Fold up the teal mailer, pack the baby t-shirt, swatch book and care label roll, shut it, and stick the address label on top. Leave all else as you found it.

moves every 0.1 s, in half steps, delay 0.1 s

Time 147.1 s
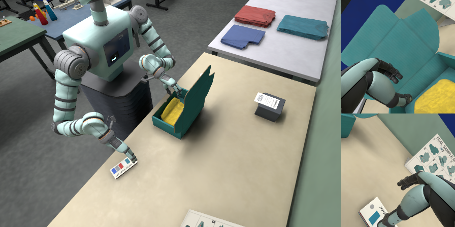C552 R443680329507600496577492437080t512493604i518586605m504586605e362673369 L500661402531593479423537552035t513485604i518437605m504438605e492669483

R460514472506532510500
R483504490
R497498501501504503500
hold
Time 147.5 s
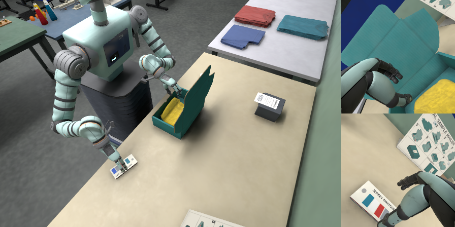C552 R436683324501600499564499424080t512493604i518586605m504586605e361673370 L500661402531593479423537552035t513485604i518437605m504438605e492669483

hold
R499498502
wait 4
R501496503
hold
hold
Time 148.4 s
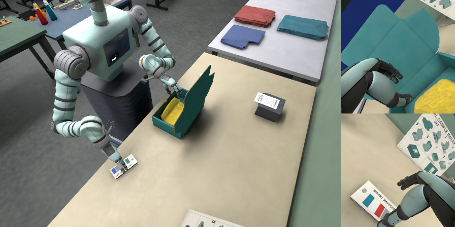C552 R437683324500600500564500423080t512493604i518586605m504586605e361672369 L500661402531593479423537552035t513485604i518437605m504438605e492669483

R502528505
R504556506t500503500i500499500m500498500
R502556505t500502501i499500500m500499500
R501544503t500508502i500497501m500497500
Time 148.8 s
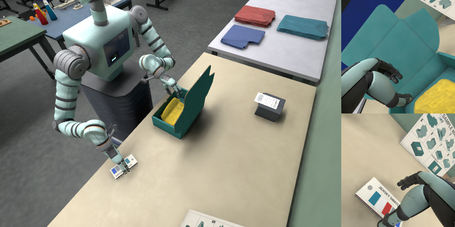C552 R437690325500600500564500423079t512494605i518585605m504585605e361674373 L500661402531593479423537552035t513485604i518437605m504438605e492669483

R499530502t500504500i500496500m500496500
R499518502t500502499i500497500m500495500
R499506502i500498499m500495500
Rt500501499i500498499m500495500
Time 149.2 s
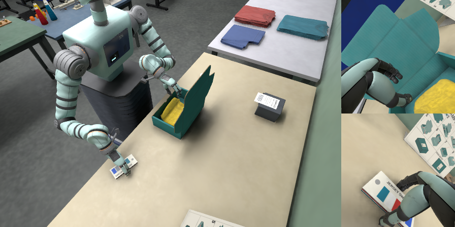C552 R437698325500600499564499423069t513500605i518581606m504581605e360676377 L500661402531593479423537552035t513485604i518437605m504438605e492669483

Rt500504500i500496500m500495500
Rt500505500i500495500m500495500
Rt500505500i500495500m500495500
Rt500505500i500495500m500495500
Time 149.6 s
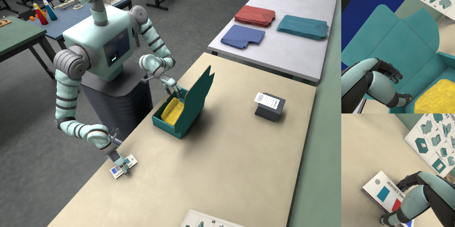C552 R437698325500600499564499423062t513502604i518578605m504577605e360676377 L500661402531593479423537552035t513485604i518437605m504438605e492669483

Rt500505500i500495500m500495500
Rt500505500i500495500m500495500
Rt500505500i500495500m500495500
Rt500502500i500499500m500499500
R499496502t500509500i500495500m500498500
R498486504t501517499i500491500m500496500
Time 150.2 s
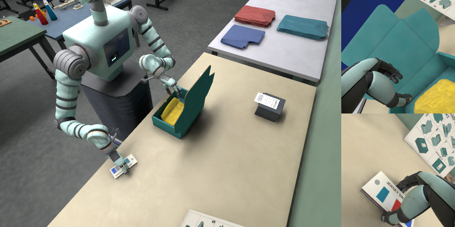C552 R437698325500600499564499423052t513506604i518571605m504571605e360676377 L500661402531593479423537552035t513485604i518437605m504438605e492669483

R499472502t501521498i500488499m500494499
R499450502m500493499
R501436503i500486498m500492498 L498496504500502500500t499498500i500502500m500502500
R499454502m500492499 L496494503505512504500t499496500i500504500m500504500
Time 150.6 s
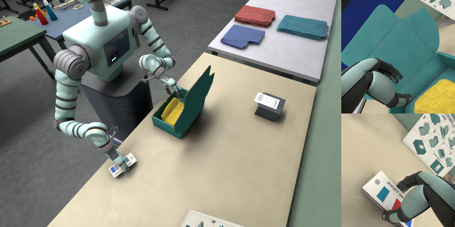C552 R437692325500600500564499423050t513508605i518571605m504571605e361675374 L500661402531593479423537552035t513485604i518437605m504438605e492669483

Rt501520497 L496490500508526511500t500496500i500504500m500504500e527484508
L496488500509536513500t500496500i500504500m500504500e549470519
R500496504 L495490502511544514500t500496500i500504500m500504500e552464525
L495494502513548515500i500504500m500504500e546466528
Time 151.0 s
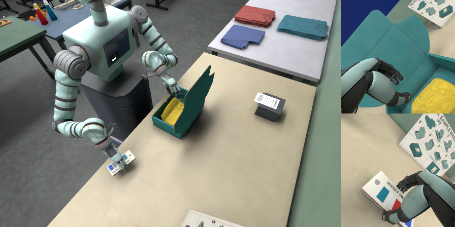C552 R437687325500600500564500423050t512508605i518570605m504571605e361674371 L499660402521595479431530566027t513481604i518441605m504442605e498665485

L496498503511548514500t500496500i500504500m500504500
L496500503509550513500t500496500i500504500m500504500e540468532
L498504504509550513500t500496500i500504500m500504500
L498506504507550512500t500496500i500504500m500504500
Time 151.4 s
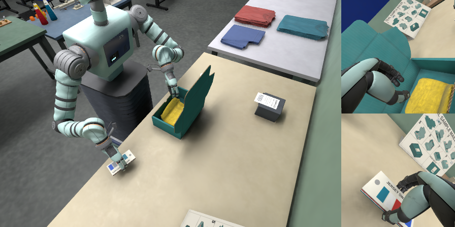C552 R437687325500600500564500423050t512508605i518570605m504571605e361674371 L498660402506598483454518587019t513478604i518446605m504446605e507658491

L497510505507550512500t500496500i500504500m500504500
R499496502 L498512508506550511500t500496500i500504500m500504500
L498512510506550510500t500496500i500505500m500505500
L495516511505550509500t500496500i500505500m500505500
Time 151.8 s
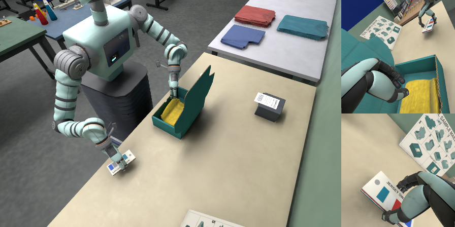C552 R437687325500600500564500423050t512508605i518570605m504571605e361674371 L497663403491599490494509599008t513472604i518451605m504451605e511655495

L493518510505550509500t500496500i500505500m500505500
L495518511505544509500t500496500i500505500m500504500
Rt502520497i499488499 L495520511504538506500t500496500i500503500
L490546511501522503500t500496500
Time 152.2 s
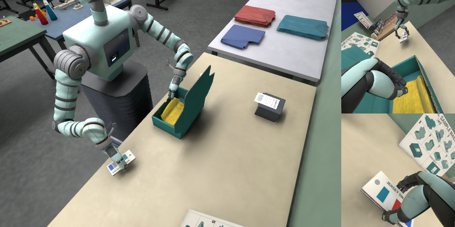C552 R437687325500600500564500423050t512508605i518570605m504571605e361674371 L496667405483599499527506596000t513468604i518456606m504457605e512653494

L489572510t500496498i499504498m500502499e470546508
L492578507t501485494i499511495m500505497e464550510
L498572504t502482492i498513494m500506497e469538505
L502560501t501491497i499506498m500502499e475526501
